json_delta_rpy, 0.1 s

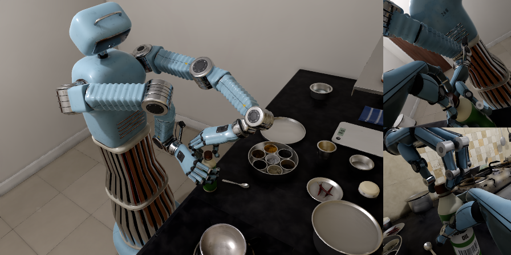R 486 34 940, 62 61 -50, 74 -66 11, 32, tips 17 61 129, 25 107 127, 7 112 128, -11 121 123, -27 120 106. L 479 16 1030, -4 -5 -100, 92 38 -6, 42, tips 16 -60 128, 25 -119 127, 7 -118 127, -11 -119 122, -27 -121 106. Camera 935 -594 1730, -52 61 -60, 80 59 -10

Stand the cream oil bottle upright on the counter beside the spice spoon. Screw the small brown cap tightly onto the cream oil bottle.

{"right": {"grip": 0.16}, "left": {"position": {"x": 0.9, "y": 0.3, "z": -0.9}, "rotation": {"roll": 0.5, "pitch": -0.5, "yaw": 3.0}}}
